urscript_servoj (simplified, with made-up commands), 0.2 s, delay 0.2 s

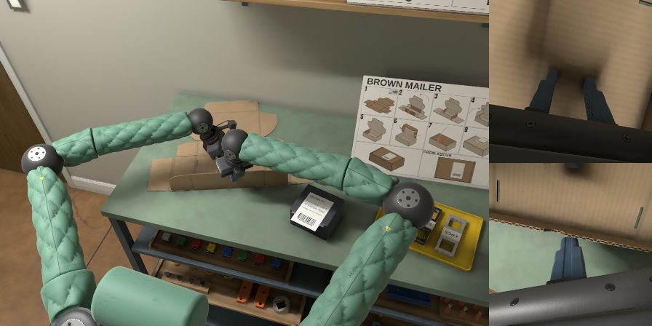R joints 115 27 -99 109 102 -73 39, 697 68 999, 18 19 -96, 67 -74 -2, 0. L joints 111 44 -106 101 111 -65 -19, 817 133 944, 13 -36 -92, -95 -32 0, 37. Torso joints 477. Base. Camera -196 -347 2100, 64 26 -73, 31 -95 -7
right: servoj([2.0014, 0.4770, -1.7261, 1.9066, 1.7882, -1.2660, 0.6866])
right: rq_move(255)
left: servoj([1.9369, 0.7615, -1.8484, 1.7547, 1.9368, -1.1275, -0.3246])
left: rq_move(170)
set_torso([0.477])
set_base([0.000, 0.000, 0.0000])

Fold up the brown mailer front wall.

right: servoj([1.9145, 0.5063, -1.7057, 1.8651, 1.7166, -1.1020, 0.6113])
left: servoj([1.9286, 0.7605, -1.8567, 1.7610, 1.9300, -1.1225, -0.3219])
left: rq_move(167)
set_base([0.000, 0.000, -0.0002])
